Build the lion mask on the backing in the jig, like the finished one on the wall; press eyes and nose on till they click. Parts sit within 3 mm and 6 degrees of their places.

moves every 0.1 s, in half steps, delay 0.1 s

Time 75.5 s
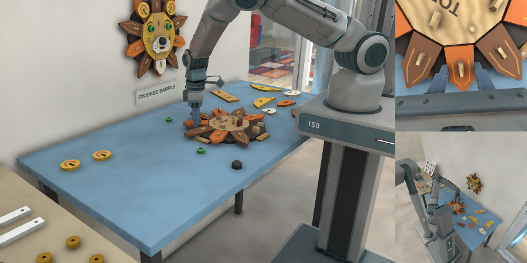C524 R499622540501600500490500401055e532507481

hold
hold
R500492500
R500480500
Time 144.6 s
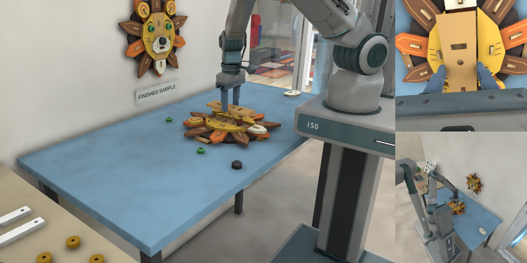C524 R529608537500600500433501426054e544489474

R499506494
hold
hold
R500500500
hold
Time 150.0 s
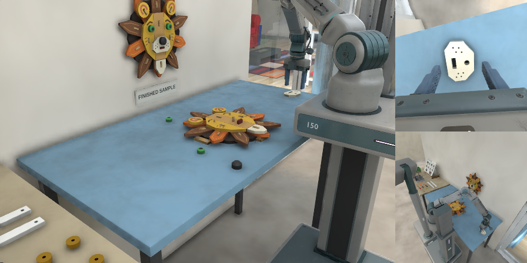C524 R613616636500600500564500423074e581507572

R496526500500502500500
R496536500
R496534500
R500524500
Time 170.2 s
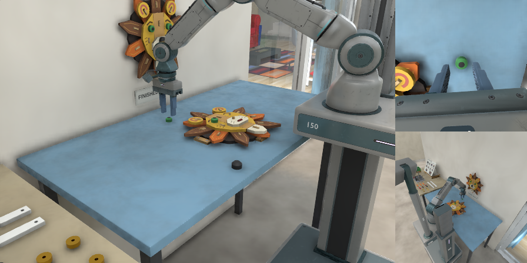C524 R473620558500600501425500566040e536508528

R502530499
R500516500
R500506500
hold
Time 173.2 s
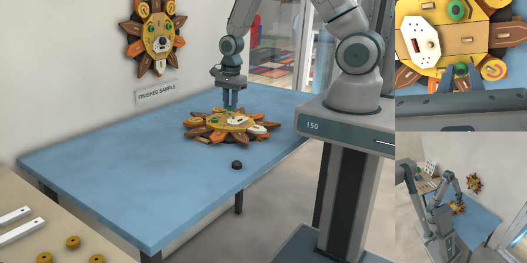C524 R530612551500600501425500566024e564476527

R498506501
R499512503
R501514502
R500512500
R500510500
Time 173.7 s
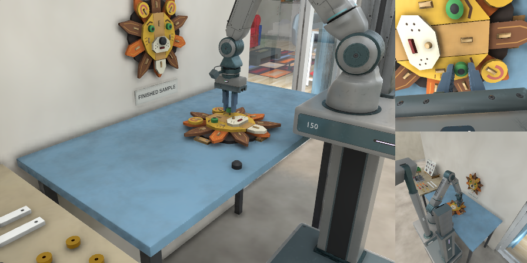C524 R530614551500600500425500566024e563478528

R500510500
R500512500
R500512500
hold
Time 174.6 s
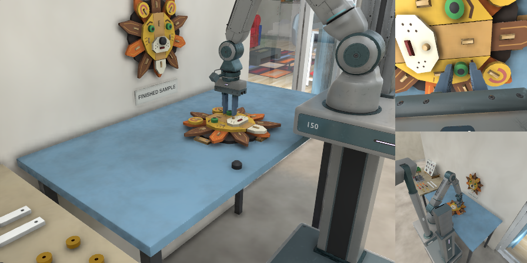C524 R530617551501600499425501566033e561480530

hold
R499494498
R500482500
R500476500
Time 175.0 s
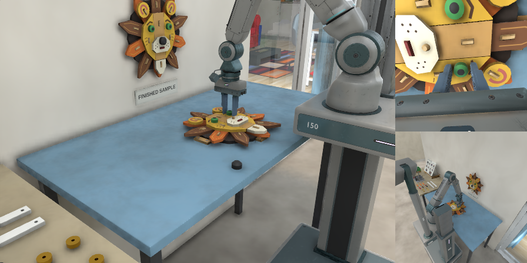C524 R530616551500600500425500566033e562479529

R500478500
R500488500
hold
hold
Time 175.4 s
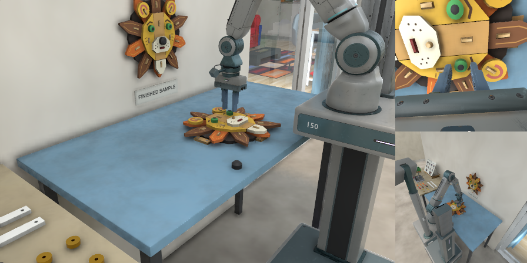C524 R530613551500600500425500566033e564477527

R500500500500500500467
hold
hold
hold
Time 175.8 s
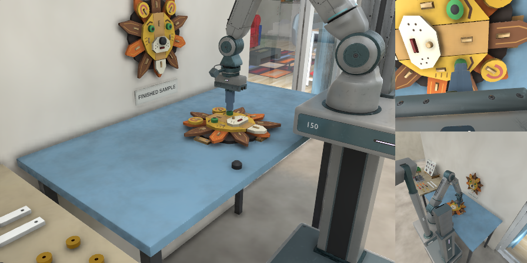C524 R530613551500600500425500566000e564477527

hold
R500506500
R500514500
R500518500
R500520500
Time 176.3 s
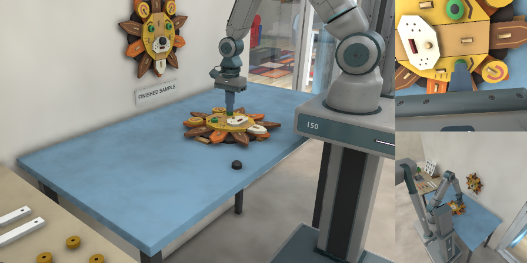C524 R530614551500600500425500566000e563478528

hold
hold
R500508500
R500498500500500500533
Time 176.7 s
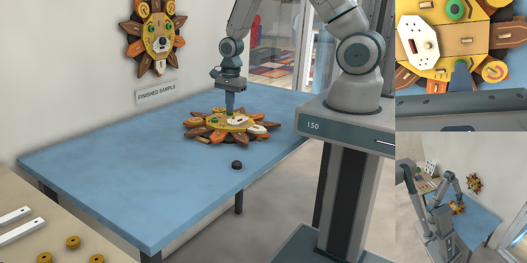C524 R530614551500600500425500566000e563478528

R500496500
hold
hold
R499500498
R499512498
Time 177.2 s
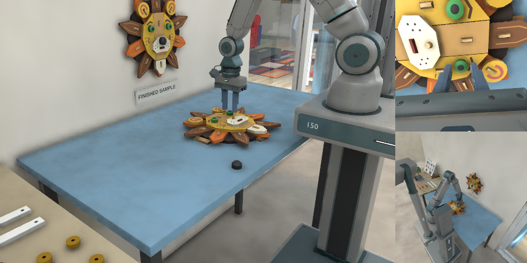C524 R530613551500600500425500566033e564477528

R500524500
R500520500
R500510500
hold
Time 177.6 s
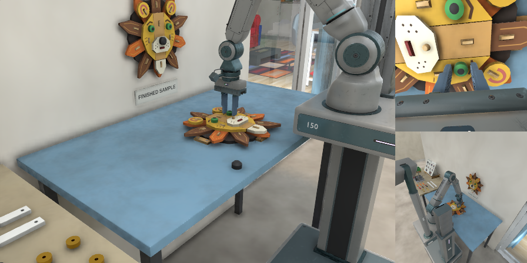C524 R530617551500600500425500566033e561480529

hold
R500500500500500500467
hold
hold
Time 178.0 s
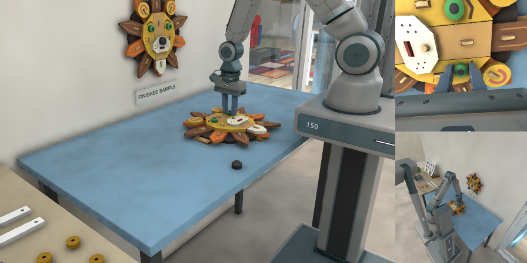C524 R530617551500600500425500566024e561480529

hold
hold
R500496500
R500494500
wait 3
R500494500500500500510
R500494500500500500508
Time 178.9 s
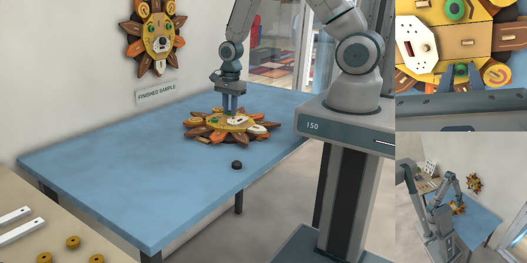C524 R530617551500600500425500566032e562480529

hold
hold
R500496500
R500486500
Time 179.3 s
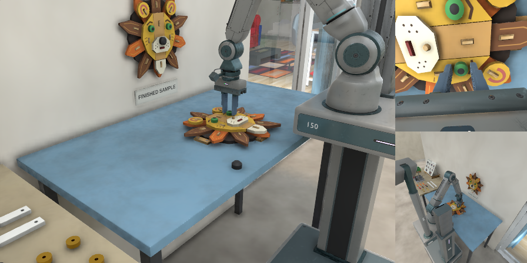C524 R530616551500600500425500566032e562479529

R500472496500498500500
R500462487500494500500
R499464467500486500514
R499480443500474500500
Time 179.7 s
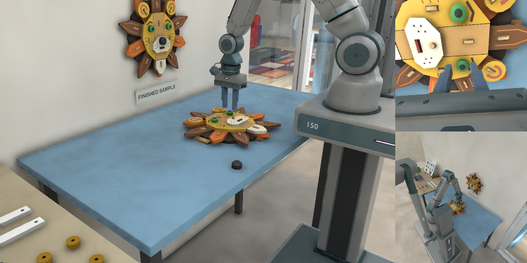C524 R530609547500600500422500562040e566474524

R496492415499460498500
R494498392499450498500
R494498378500444500500
R494500374498442501500
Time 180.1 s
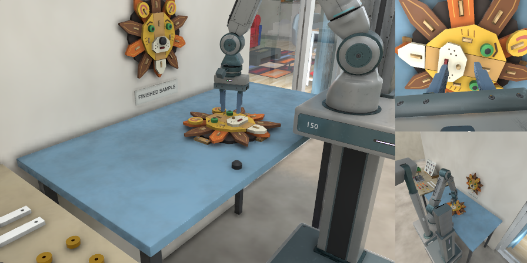C524 R529608526500600500405500532046e566471515

R496500373498440501500
R494500374500440500500
R494498374500442500500
R496500373498442501500
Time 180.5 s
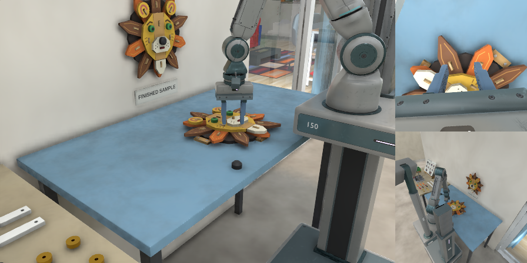C524 R527608502500600501400500493046e565470505

R495500376498442501500
R496502377499444498500
R496508393499450498500
R496520415498460501500
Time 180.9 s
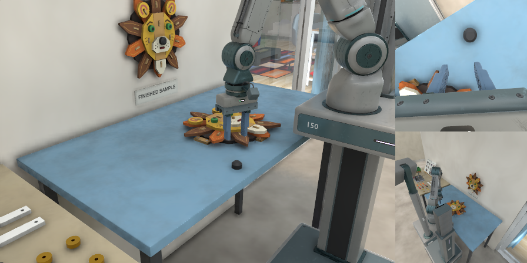C524 R526608476500600500412501452046e562471494

R498526445498474501500
R498526472500488500500
R499518489500496500500
hold
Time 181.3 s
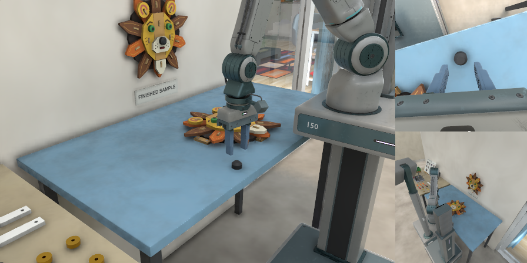C524 R526613466500600500421501438046e557475486

R500502500
hold
R500500500
R500508500
R501524502
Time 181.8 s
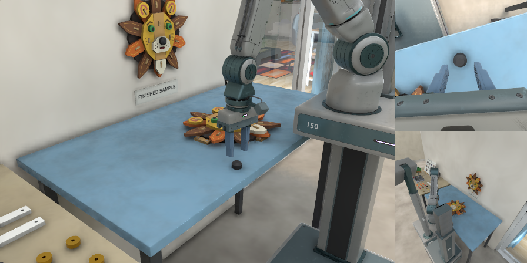C524 R526614465500600500421500438046e556476486

R501538502
R503546501500498500500
R503542501
R501526502
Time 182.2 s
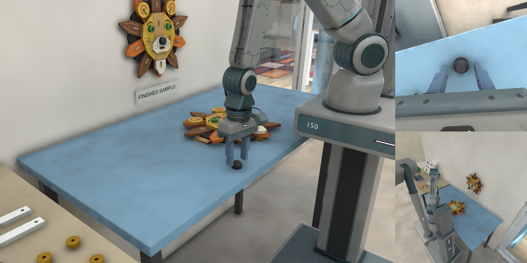C524 R526622465500600500422500438046e551480483

R499510503
R500504500
hold
hold
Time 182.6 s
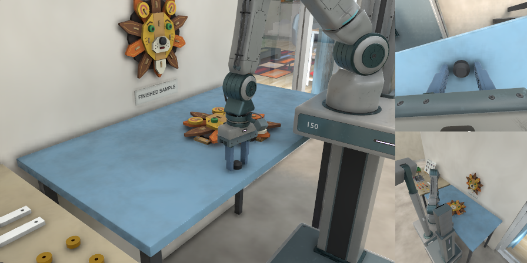C524 R526625466500600500422500438046e548483481

R500500500500500500460
R500500500500500500460
R500500500500500500460
R500500500500500500490
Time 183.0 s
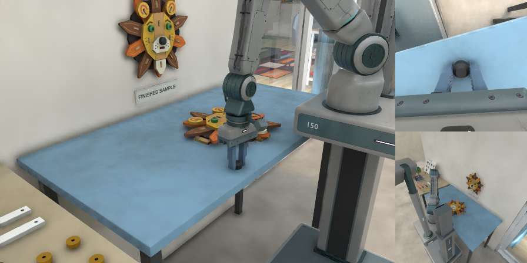C524 R526625466500600500422500438028e548483481

R500500500500500500490
R500500500500500500490
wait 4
R500486500
R502468504
R502446517
R502432537e553452550
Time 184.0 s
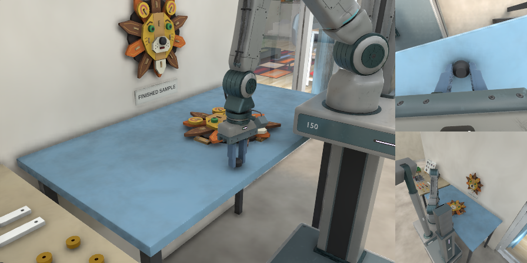C524 R526622466500600500422500438028e550481482

R504434567e556454564
R506448595e552462575
R507472619
R509490632
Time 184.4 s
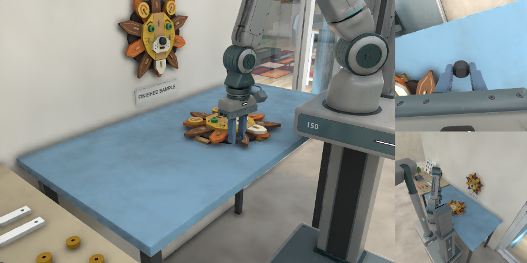C524 R527609479500600500422500438028e562471495

R511498635
R510500633
R509500632
R507502628
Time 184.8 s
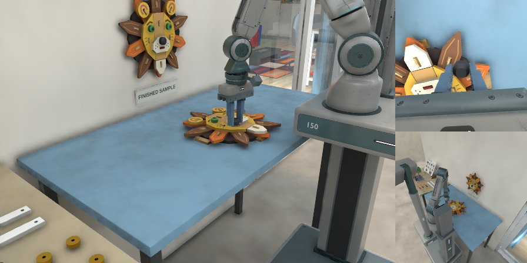C524 R530607511501600500422500438028e569471517

R509504609
R507506583
R504508549501500502500
R500510522
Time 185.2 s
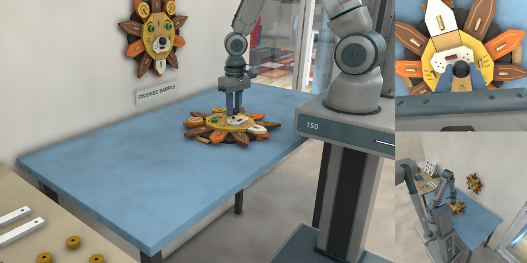C524 R531608531501600500422500438028e572472527

R501508506
hold
hold
hold
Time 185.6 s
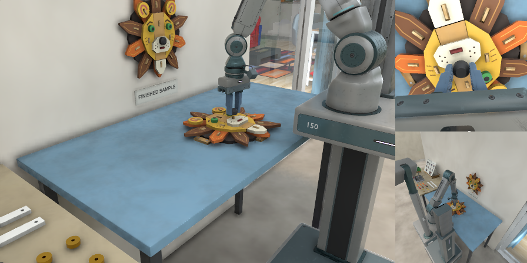C524 R531610534500600500422500438028e571473529

R501504502
R501510502502500499500
R501512502
R500510500
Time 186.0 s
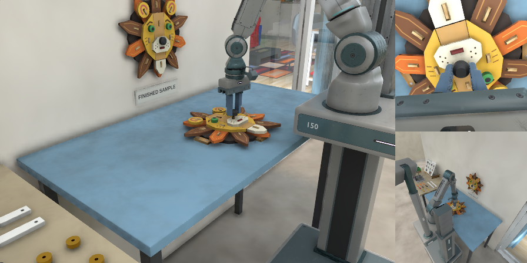C524 R532611534500600501422501438028e570474528

R501510502
R500512500
R500512500
R500510500
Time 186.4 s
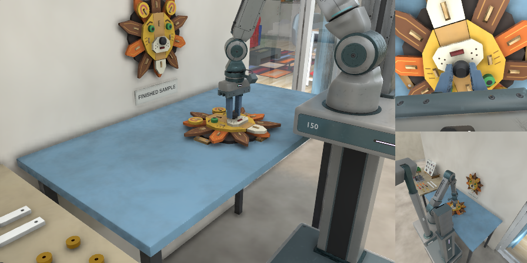C524 R532614534500600501422501438028e568476529

R500506500
hold
hold
R500504500500500500510
hold
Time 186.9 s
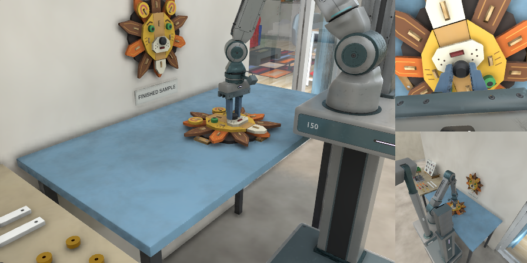C524 R532614534500600501422501438031e567476529

hold
hold
R502492499
R501478497
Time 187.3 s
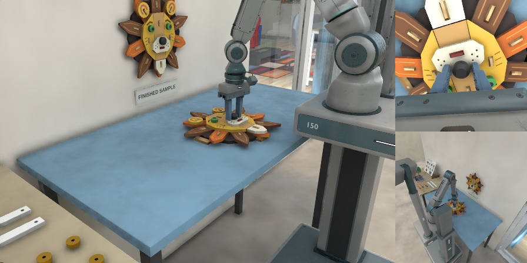C524 R532614534500600501422501438038e567476529

R501472497
R500476500
R500484500
hold
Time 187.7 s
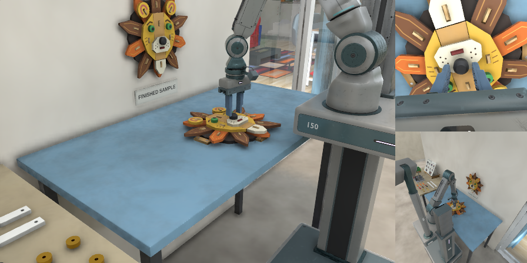C524 R532609534500600501422501438038e571473528

hold
R500500500500500500462
hold
R500500500
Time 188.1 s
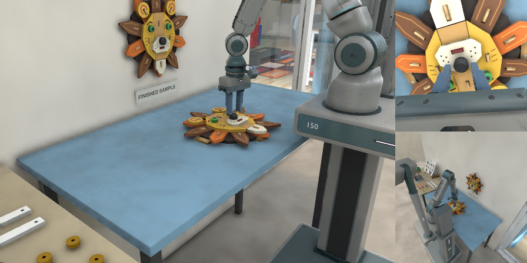C524 R532609534500600501422501438020e572473528

hold
R500502500
R500508500
R500514500
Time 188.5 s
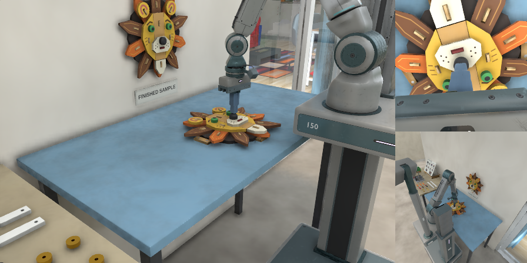C524 R532610534500600501422501438000e571473528

R500516500
R500518500
R500520500
R500518500
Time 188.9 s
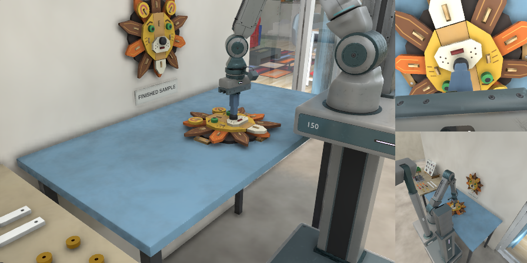C524 R532610534500600501422501438000e570474528

R500506500
R500496500499500498538
R500494500
hold
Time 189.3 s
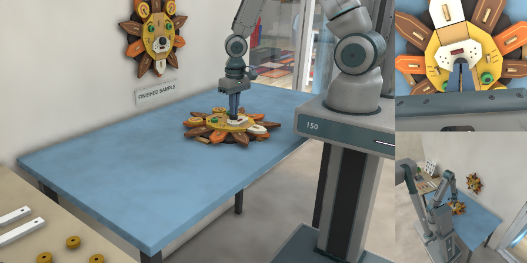C524 R532610534501600501422501438034e571473528

hold
R498502501
R500516500
R500528500
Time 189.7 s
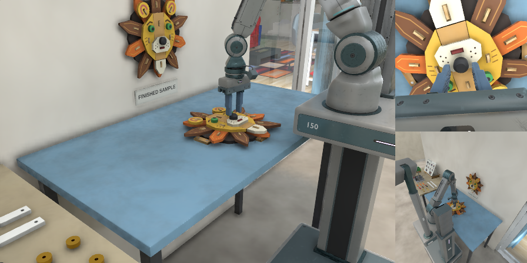C524 R532610534501600501422501438038e571473528

R500524500
R500512500
hold
hold
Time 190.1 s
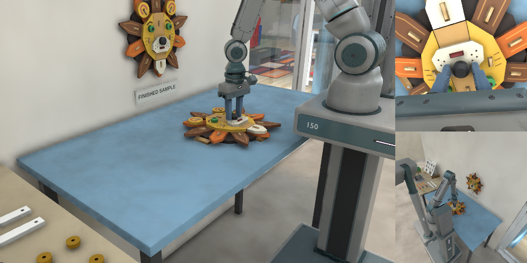C524 R532614534501600501422501438038e567476529

R500500500500500500462
hold
hold
hold
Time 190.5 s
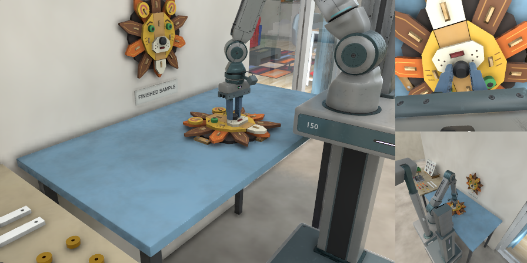C524 R532614534501600501422501438028e567476529

hold
R500496500
R500494500
hold
hold
R500494500500500500510
R500494500500500500508
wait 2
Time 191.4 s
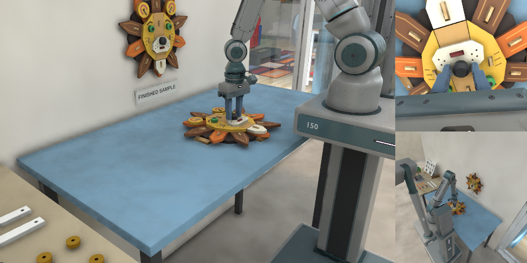C524 R532614534501600501422501438036e568476529

R500494500
R500480500
R505458496
R513434491
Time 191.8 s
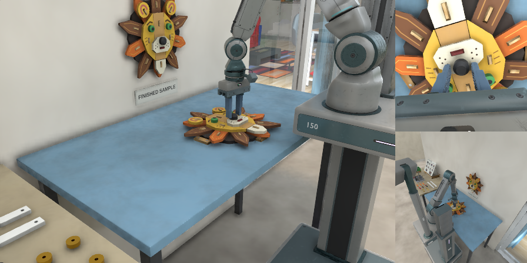C524 R532611534501600501422501438036e569474529

R527418487499500503534
R543412479
R550412475
R542414477
